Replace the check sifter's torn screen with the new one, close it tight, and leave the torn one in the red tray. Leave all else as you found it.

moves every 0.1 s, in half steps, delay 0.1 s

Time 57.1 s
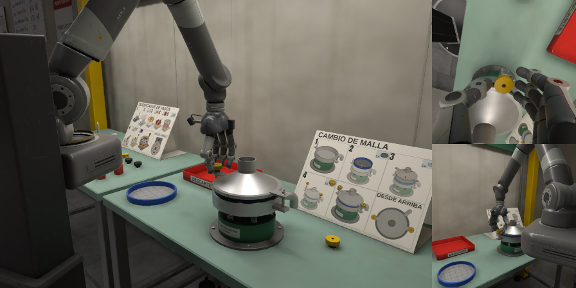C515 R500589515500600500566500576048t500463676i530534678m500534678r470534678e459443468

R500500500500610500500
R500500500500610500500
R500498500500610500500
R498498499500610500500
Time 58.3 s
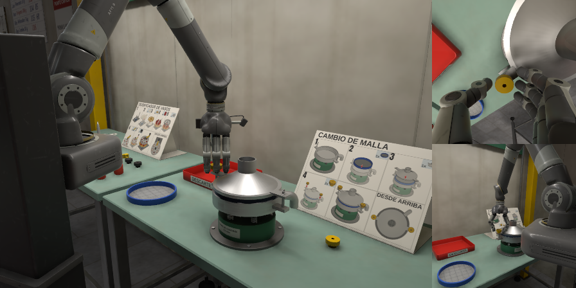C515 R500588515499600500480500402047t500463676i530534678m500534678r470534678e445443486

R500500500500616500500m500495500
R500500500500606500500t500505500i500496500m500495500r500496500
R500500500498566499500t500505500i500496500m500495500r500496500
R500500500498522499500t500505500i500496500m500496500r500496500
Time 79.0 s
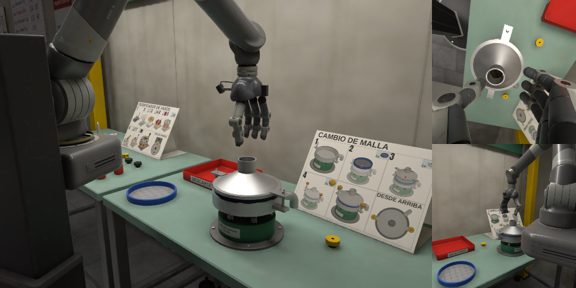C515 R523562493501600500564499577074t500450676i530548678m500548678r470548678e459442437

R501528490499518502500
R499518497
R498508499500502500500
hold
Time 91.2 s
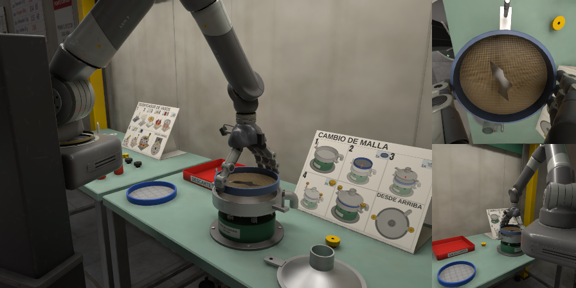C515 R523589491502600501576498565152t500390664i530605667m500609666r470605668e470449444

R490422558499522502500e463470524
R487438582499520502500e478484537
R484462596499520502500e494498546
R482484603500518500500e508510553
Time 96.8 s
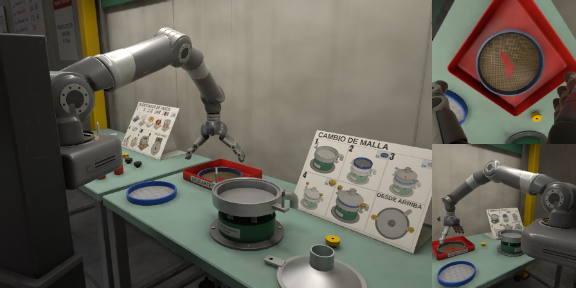C515 R495610599502600500599498488152t500380656i530619660m500617661r470617661e466488517

R407500449e477436480
R407502449e472442483
R406502447e471448486
R408504447e468452488
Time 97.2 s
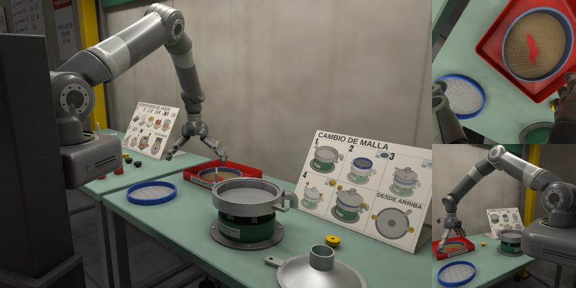C515 R474609588502600500599498488152t500380656i530619660m500617661r470617661e460474513

R409506450e464458493
R409506450e464464495
R409508448
R409512448
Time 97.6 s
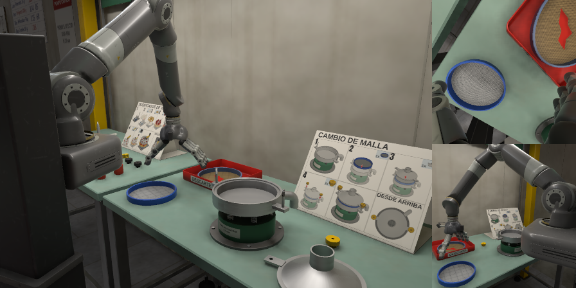C515 R454611576502600500599498488152t500380656i530619660m500617661r470617661e451465512

R413518451
R419524457
R441526469
R464524480
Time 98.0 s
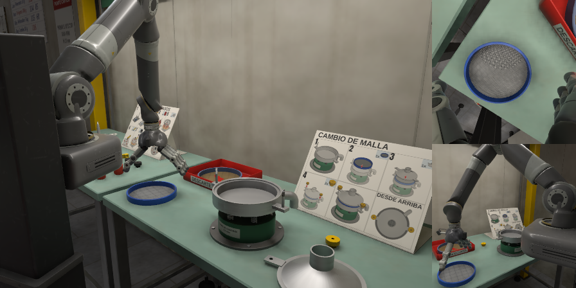C515 R435615566502600500599498488152t500380656i530619660m500617661r470617661e441462515

R485518489
R497512497
R500506500
hold
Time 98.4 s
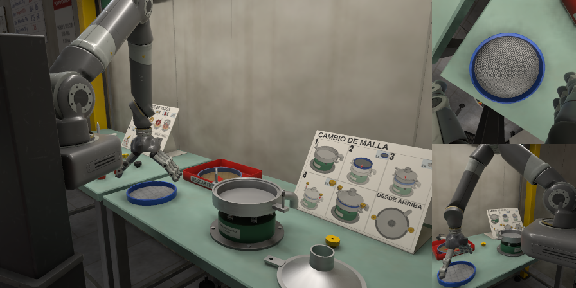C515 R432619564502600500599498488152t500380656i530619660m500617661r470617661e440464517

hold
hold
R510512503
R517528505
R513548504e511536525
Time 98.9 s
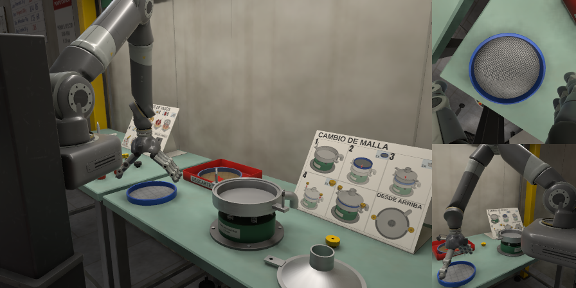C515 R434621564502600499599498488152t500380656i530619660m500617661r470617661e441466518

R506560502t500506506i500495503m500495503r500495503e505544531
R500552500t500507506i500488507m500494503r500494503e497538529
R498534499t500508507i500489507m500494503r500494503e494524519
R500516500t500508506i500496502m500495503r500495503e495510509
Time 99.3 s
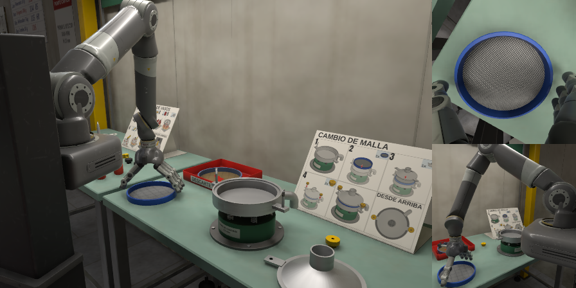C515 R435632565501600499599499489152t500385660i530612664m500613663r470613663e442474524

Rt500503502i500499501m500499501r500499501e497502503
Rt500507504i500496502m500497502r500497502
Rt500513507i500491504m500492504r500494503
Rt500521511i500487507m500487507r500489506
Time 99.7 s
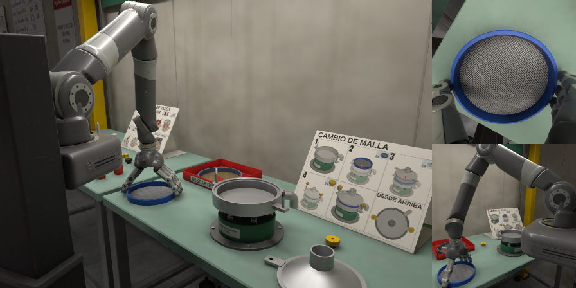C515 R435633565502600500599498488152t500391664i530606667m500610664r470608666e442474524

Rt500526512i500486507m500484508r500488506
R500498500t500526512i500486507
R500480500500498500500
R503454499500496500500m500484508
R509420492500492500500
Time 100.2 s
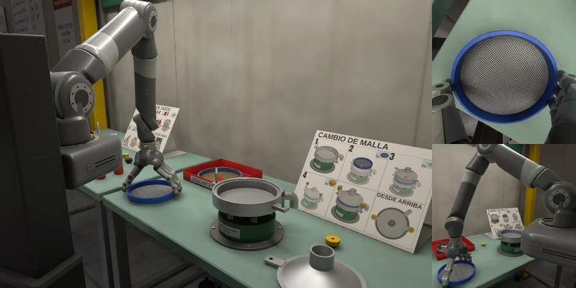C515 R435628565502600500599498490152t500392665i530606668m500610665r470607667e442471522

R518398485500486500500e522430431
R532392472500480500500e529426415
R549396459500478500500e530430407
R561406448497478501500
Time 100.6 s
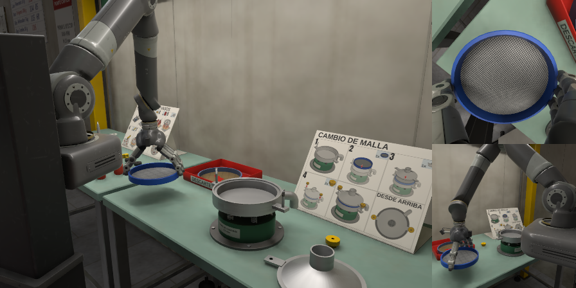C515 R442606559502600501600498504152t500392665i530606668m500610665r470607667e447454504

R569418440497478501500
R577430436497480501500
R581438431497480501500
R584446426499480502500t500524511m500483508r500489505
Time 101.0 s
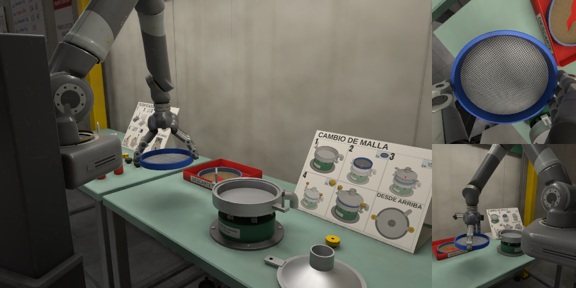C515 R458589545502600501598498520152t500392665i530606668m500610665r470607667e450443483

R589454425500482500500e510476415
R591460424498482499500
R589466424497482501500
R590468422497482501500
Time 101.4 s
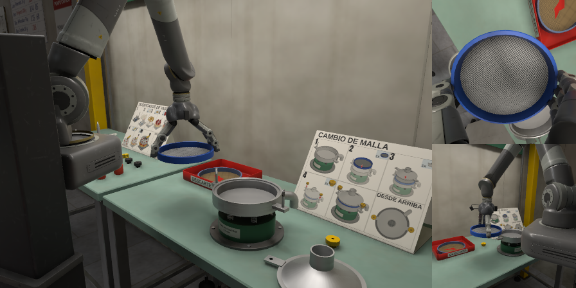C515 R478580528502600501594498535152t500392665i530606668m500610665r470606667e452439465

R592472422498484499500
R592476422498484499500
R592480422498484499500e516502450
R594484421500482500500t500523511i500486507m500483509
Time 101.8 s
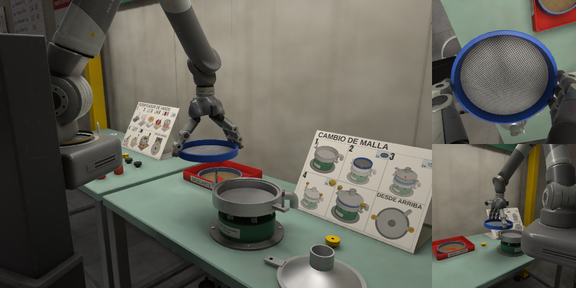C515 R498575511501600501588498547152t500392665i530606668m500610665r470606667e453438454

R593494420500482500500
R589518425498480499500
R580542433498478499500
R561570448499478497500
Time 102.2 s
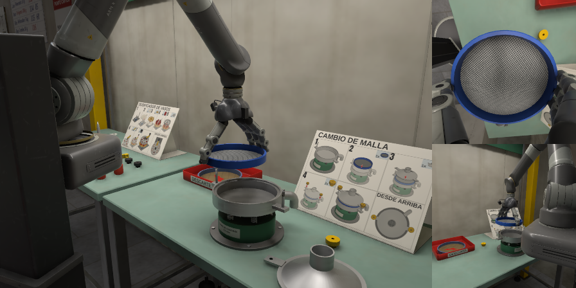C515 R518579495500600501580499560152t500391665i530606668m500610665r470606667e463443445

R538584466501482498500e566550485
R517572486501488498500e551542493
R505550497499494497500
R497524501
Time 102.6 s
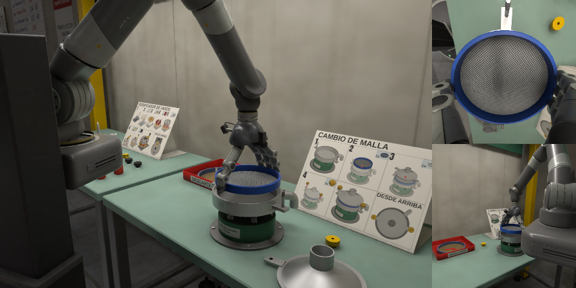C515 R523594490500600501573499568152t500391665i530605668m500609665r470606667e474452443

hold
R497498501501500498500
hold
hold
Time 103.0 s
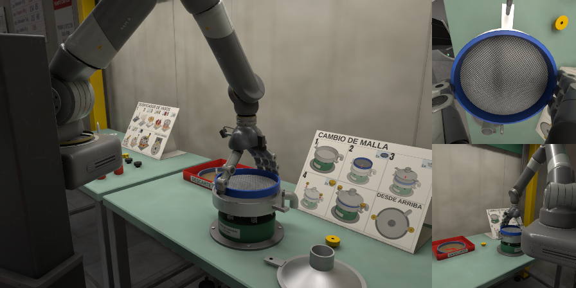C515 R523595490501600501573498568152t500391665i530605668m500609665r470606667e474452444

R500500500
R500504500t500522511m500483509r500489506
R498508499
R498510499
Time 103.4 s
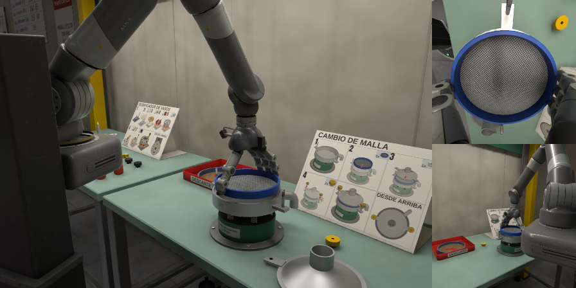C515 R523596490501600501573498568152t500391664i530605668m500609665r470605667e475453444

R500510500
R500510500
R500510500
R500510500
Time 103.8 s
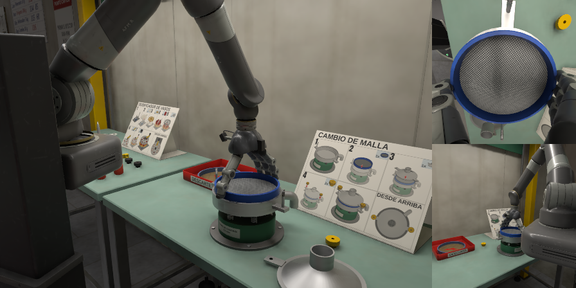C515 R523599490501600501573498568152t500390664i530605668m500609666r470605668e476454445

R500510500
R498508499
R500500500 B500500500
hold
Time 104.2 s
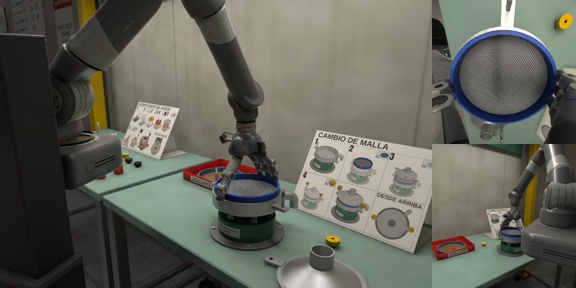C515 R523599490502600501573498568152t500390664i530605669m500609666r470605668e477454445

hold
R498500499i500488505r500490504
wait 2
Rt500519510i500491505m500487507r500493504
Rt500507504i500497502m500495503r500497502
Rt500499500i500501500m500501500r500501500
Rt500498498i500502498m500502498r500502499
Rt500497497i500503497m500503498r500503498
Rt500496496i500504497m500504497r500505497
